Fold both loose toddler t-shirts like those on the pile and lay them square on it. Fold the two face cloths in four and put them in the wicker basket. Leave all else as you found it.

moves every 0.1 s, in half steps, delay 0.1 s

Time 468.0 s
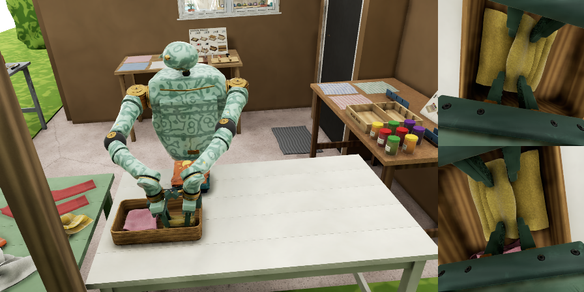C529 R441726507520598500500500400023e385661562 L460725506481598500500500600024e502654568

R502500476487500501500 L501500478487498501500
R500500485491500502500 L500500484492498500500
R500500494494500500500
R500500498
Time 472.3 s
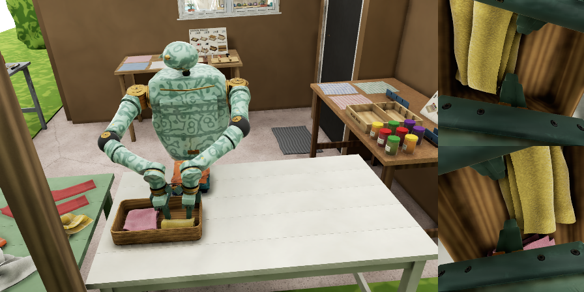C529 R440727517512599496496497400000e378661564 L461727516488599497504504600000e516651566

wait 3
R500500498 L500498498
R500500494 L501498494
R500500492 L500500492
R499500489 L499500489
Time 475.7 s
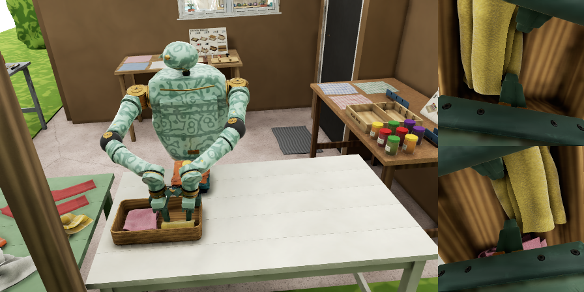C529 R440727512512599496496497400000e380661563 L461728512488599497504503600000e512654567

hold
L498502500
hold
hold
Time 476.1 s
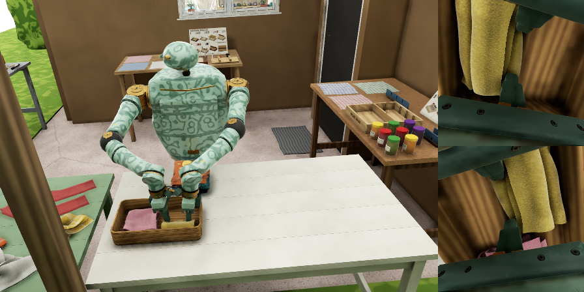C529 R440727512512599496496497400000e381661563 L460729512488599497504503600000e511654567

hold
hold
R501498496 L500502502
R500498492
R500500492 L500502500
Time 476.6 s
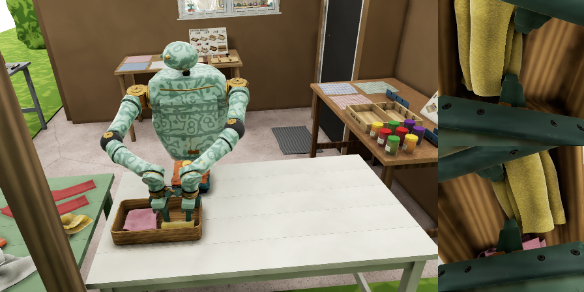C529 R440727512512599496496497400000e381661563 L460730512488599497504503600000e511654567

R500500492 L500502500
R498500491
R498498491 L500502500
hold
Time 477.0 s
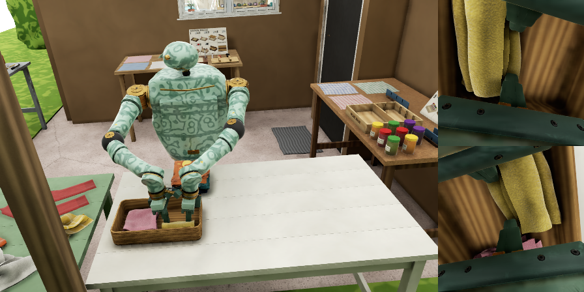C529 R439727510512599497496497400000e382661563 L460730512488599497504504600000e511654567

R500500498 L500502502
hold
hold
L500502500
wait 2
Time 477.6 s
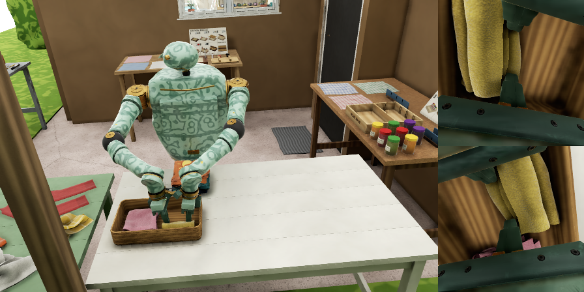C529 R440727509512599496496497400000e383661563 L460730512488599497504504600000e511655567

L500504502
hold
L500502500
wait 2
R500502500
R500504500
R500506500
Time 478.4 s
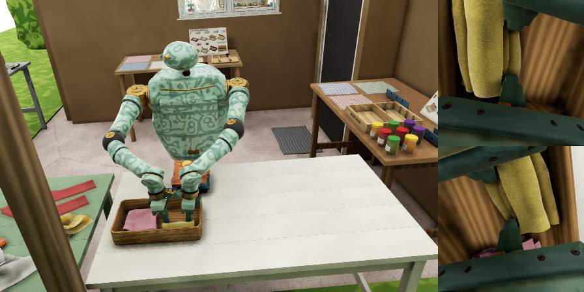C529 R439727509512599496496497400000e383661563 L460730512488599497504504600000e510655567

R500506500
hold
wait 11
L500500502
R500502500
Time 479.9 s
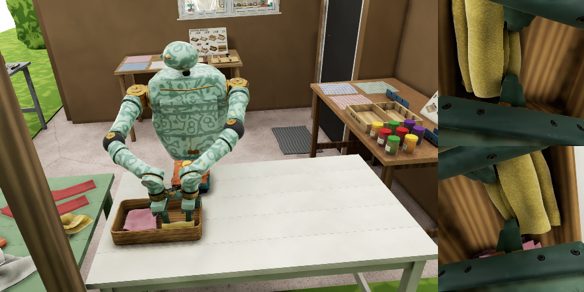C529 R439728509512599496496497400000e383661563 L460730512488599497504504600000e510655567

L500502500
R500500502
hold
R500500500
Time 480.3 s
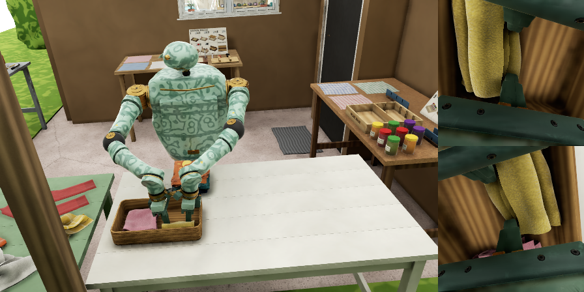C529 R439728509512599496496497400000e383661563 L460730512488599497504504600000e510655567

hold
hold
R500500506 L501502504
R499500512500498500500 L500502510500498500500
R500500516 L500502515
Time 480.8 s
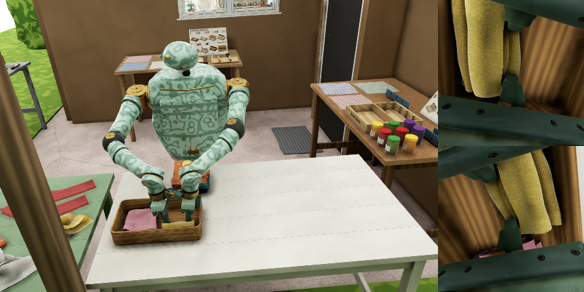C529 R439728510512599496496497400000e383661563 L460730512488599497503504600000e511655567

R499500520500498500500 L500502516500498500500
R499500520 L500502516
R499498520500496500500 L500502516502496500500
R499498520 L500502516
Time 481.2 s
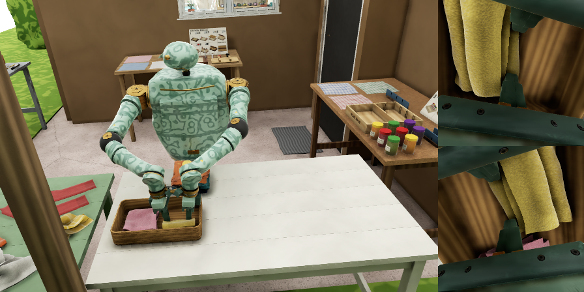C529 R439728514512599496498497400000e380662564 L460730515488599496502504600000e515654567

R499500522500498498500 L500502516500498500500
R501500523500498498500 L500502518500498500500
R499498520500496500500 L500502518
R500498516 L499502512502498500500
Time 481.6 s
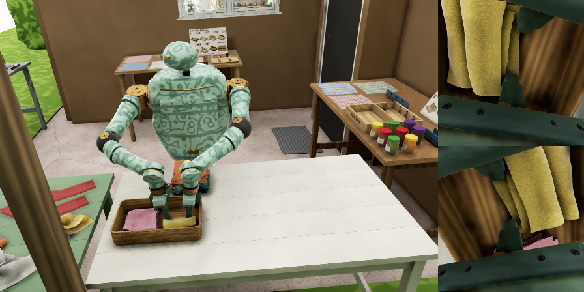C529 R439728519513599497500497400000e376662565 L460730518488599496500504600000e518653566

R500500510 L500502508
R499500506 L500502506500498500500
hold
hold
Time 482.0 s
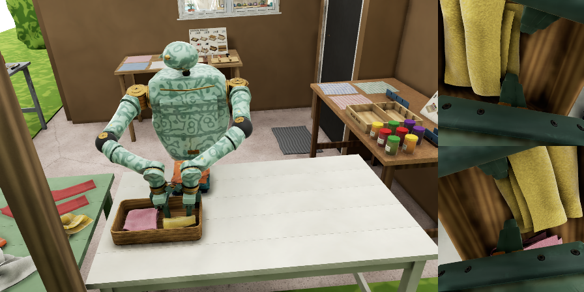C529 R439728521513599497501497400000e375662565 L460730520488599496498504600000e519652566

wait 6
R502492500
R502484500
R502478499
R503478495
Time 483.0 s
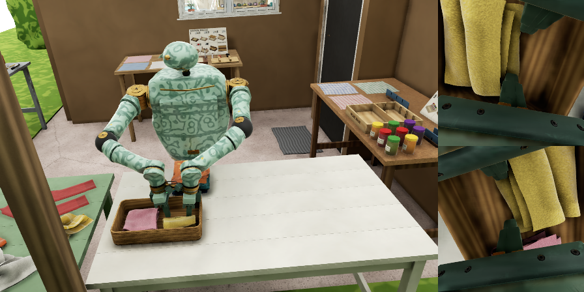C529 R439727521513599497501497400000e374661565 L460730520488599496498504600000e519652566

R503484486
R505490479
R507496473
R505504472
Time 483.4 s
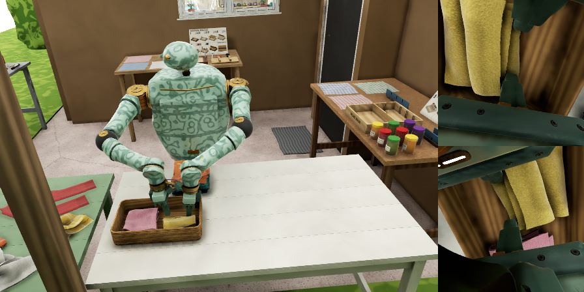C529 R440723518513599497501497400000e376659564 L460730520488599496498504600000e519652566

R502512482
R502516492
R501516496
R500514498
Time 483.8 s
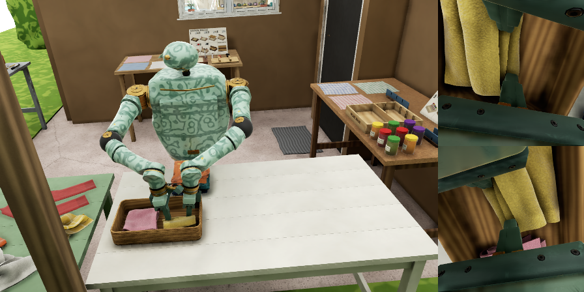C529 R441725513513599497501497400000e380660563 L460730520488599496498504600000e519652566

R500508500
hold
hold
L500502502
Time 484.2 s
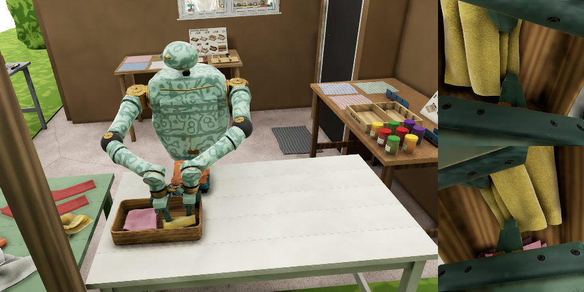C529 R441727513513599497501497400000e381661563 L460730520488599496498504600000e519652566

hold
R500502500
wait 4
L500504502
hold
hold
L500502502
R500502502
R500502506 L499502506
R499502512 L500502508
R500500518 L500502510
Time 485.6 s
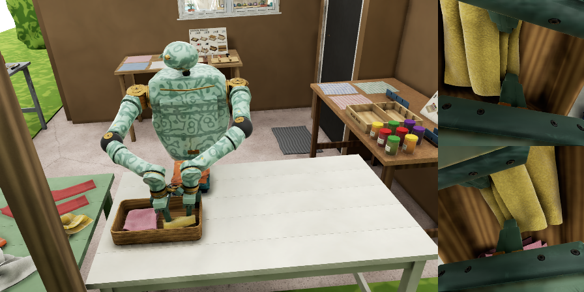C529 R441727513513599497501496400000e381662563 L460730520488599496498504600000e519652566

R499500522 L500502510
R499500522 L499502512
R499500522 L499504512
R499500522 L501504513
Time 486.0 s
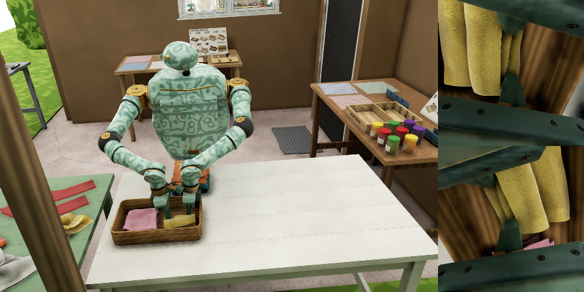C529 R440727517513599496501496400000e377662564 L460730522488599496498504600000e521652566

R499500522 L501502513
R499500520 L499502512
R500500518 L499504512
R498500516 L500504508
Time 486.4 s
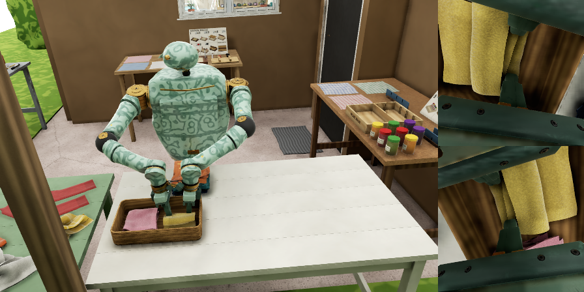C529 R440727522513599497501496400000e374662565 L460730524488599496498504600000e522651566

R499500512 L500502506
hold
hold
hold
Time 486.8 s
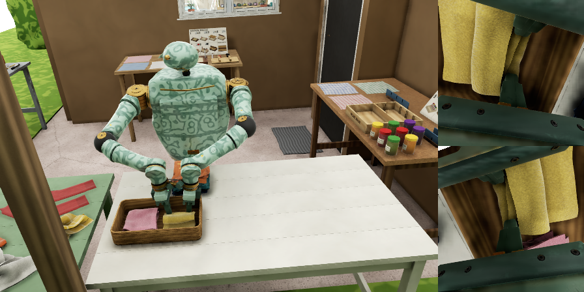C529 R440728524513599497501497400000e373662566 L460730525488599496498504600000e523651566

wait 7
R501488502
R501478504
R499472506
R499472506
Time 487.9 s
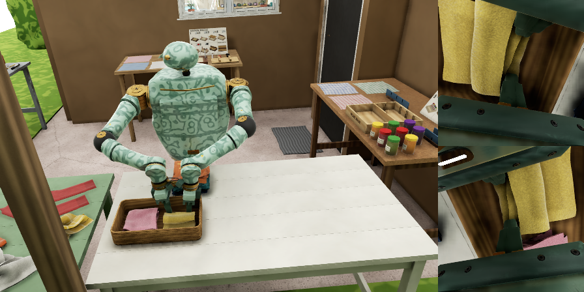C529 R440725525513599497501497400000e373661566 L460730525488599496498504600000e523651566

hold
R500494500
R500498500
hold
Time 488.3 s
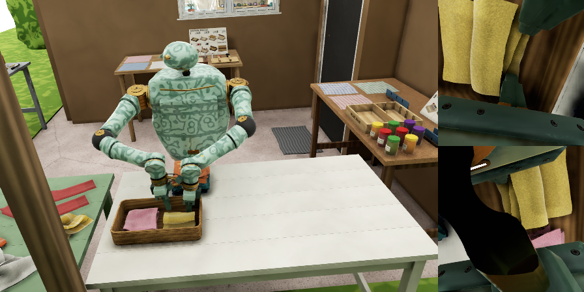C529 R440722525512599497501497400000e372659565 L460730525488599496498504600000e523651566

L500504502500500500512
L500504498
L502502492
hold
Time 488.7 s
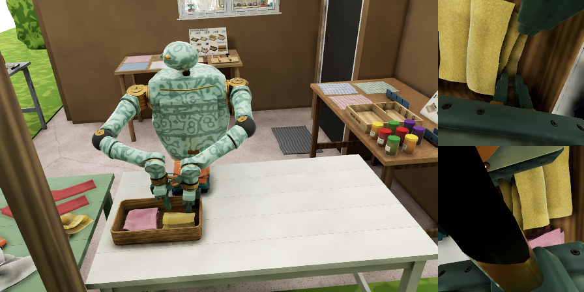C529 R440722525513599497501497400000e372659565 L459730525487599496498504600012e522651566

hold
L500502500
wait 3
L500502498500500500512
L500502492
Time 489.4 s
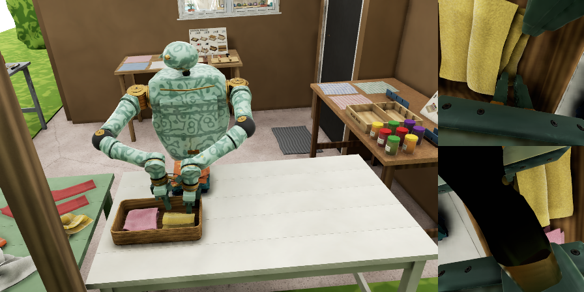C529 R440722525513599497501497400000e372659565 L460730524488599496498504600012e522652566

L500502492
hold
hold
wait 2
L501502496500500500512
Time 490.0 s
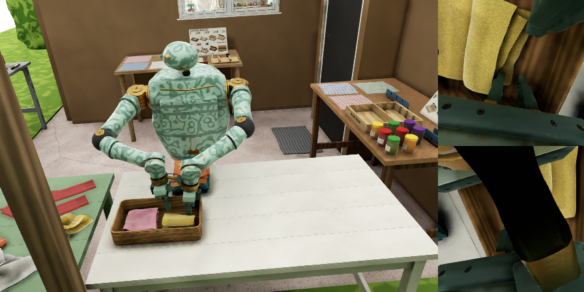C529 R440722525513599497501497400000e372659565 L460730523488599496498504600024e521652566

L500502492
L500502492
hold
hold
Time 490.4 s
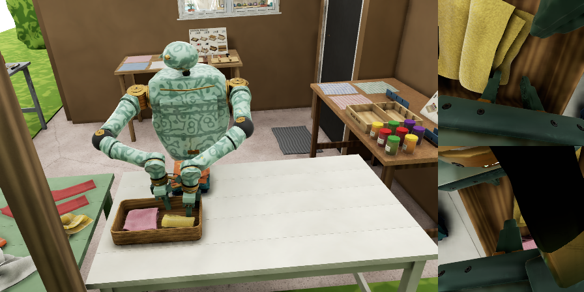C529 R440722525513599497501497400000e372659565 L460730522488599496499504600036e520652566

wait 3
R503500503499500496500 L501502502500500500487
R509500504499500489500 L500502506
R513500505500500485500 L500502510
R513498505498500483500 L499502512
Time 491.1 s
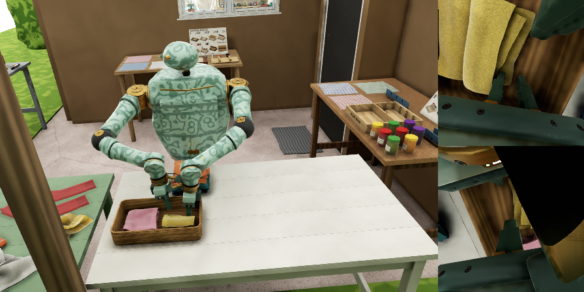C529 R441722526516599496501496400000e370660566 L460730522488599496499504600023e521652566

R513498505499500481500 L499502512
R515500508499500481500 L499502514
R515500508499500481500 L500502515
R515500506499500481500 L501502513
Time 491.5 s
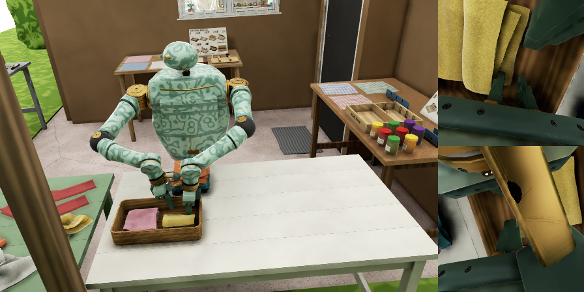C529 R444722527529596496500495400000e367663569 L460730524488599496499504600023e522652566

R515500506499500481500 L501502513
R513500507499502481500 L499504512
R511500507500502485500 L500504510502500499500
R507498504500500490500 L500502510
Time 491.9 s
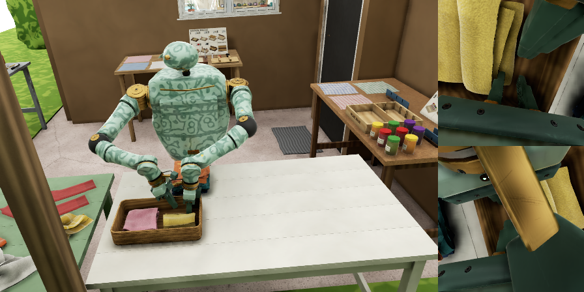C529 R447722529543590495499495400000e364667572 L460730527488599496499504600023e524651566

R503500503
R502500500
hold
hold
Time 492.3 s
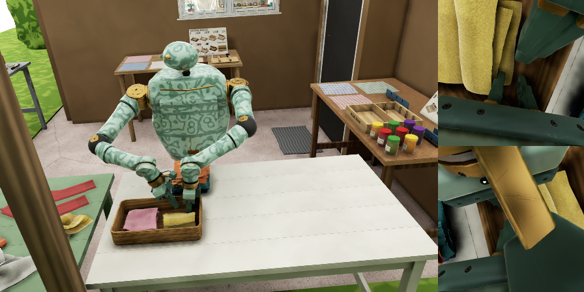C529 R448722529547588495499495400000e363668573 L459730527488599496498504600023e523651566

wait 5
R500500494
R501502486
R501504486
R501506488499500498500
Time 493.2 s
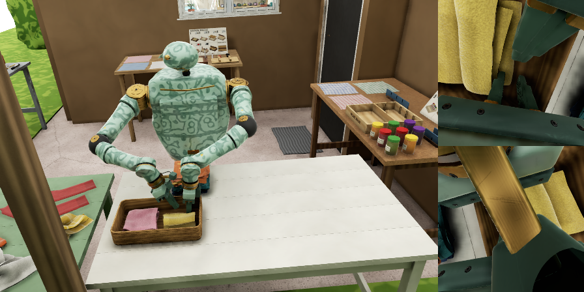C529 R448722527547588495499495400000e364668572 L459730527488599496499504600023e523651566

R500510492
R501512494
R500508498
hold
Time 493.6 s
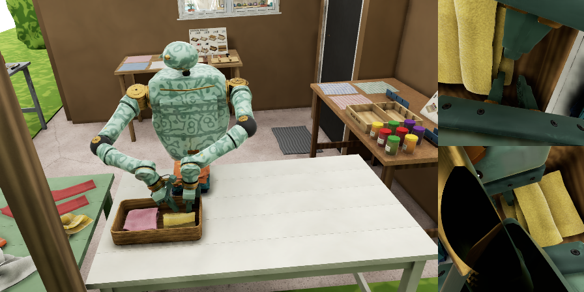C529 R449724525548588495499495400000e365670572 L459730527488599496499504600023e523651566

hold
R500500500
hold
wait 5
R500502500500500502500
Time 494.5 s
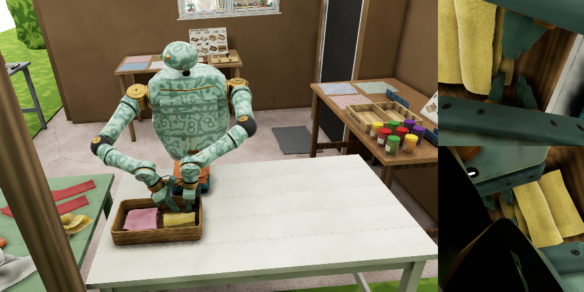C529 R448725525548588495499495400000e365670572 L459730527488599496499504600023e523651566

R500506500
R500506498
R501504496502500500500
R502500492
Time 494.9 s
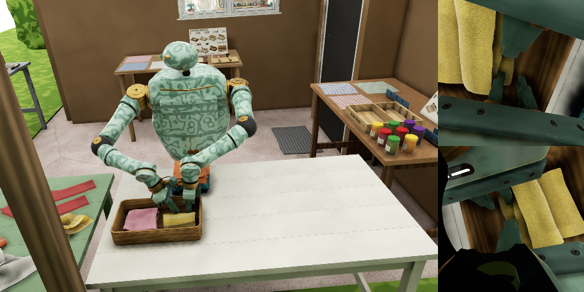C529 R448726525547588495499495400000e366670572 L459730527488599496499504600023e523651566

R501500488
R499500489
R499498489
R500498492
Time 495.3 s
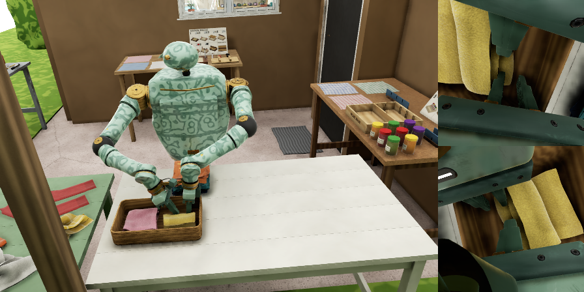C529 R448726522547588495499495400000e367670571 L459730527488599496499504600023e523651566

R501498494
hold
hold
hold
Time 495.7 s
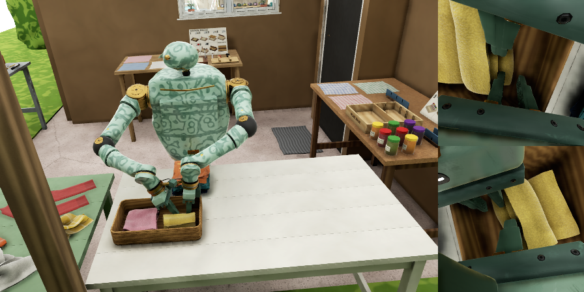C529 R449726521547588495499495400000e368670571 L459730527488599496499504600023e523651566

hold
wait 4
R499500496
R500500492
R500498490
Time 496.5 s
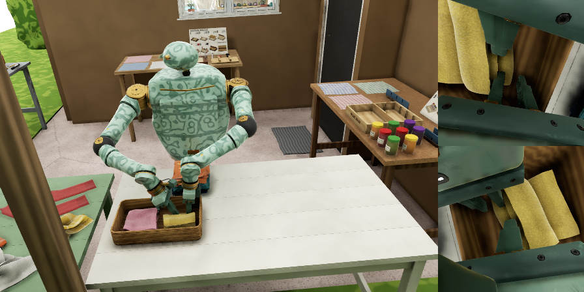C529 R448726521547588495499495400000e369670571 L459730528488599496499504600023e523651566

R499496487
R499496487
R500496485
R501496486
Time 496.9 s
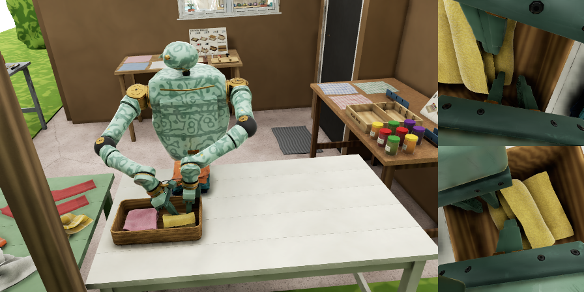C529 R448726518547588495499495400000e370669570 L459730527488599496499504600023e523651566

R501496486
R500496490
R500498494
hold
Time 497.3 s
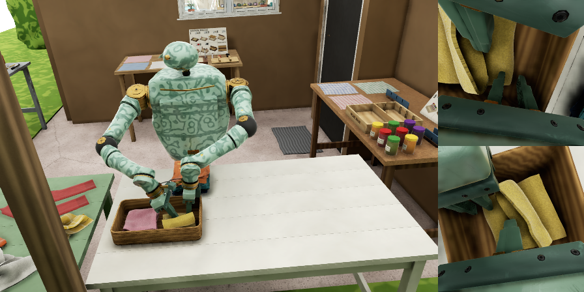C529 R449725515547588495499495400000e372669569 L459730527488599496499504600023e523651566

R500498500
hold
hold
hold
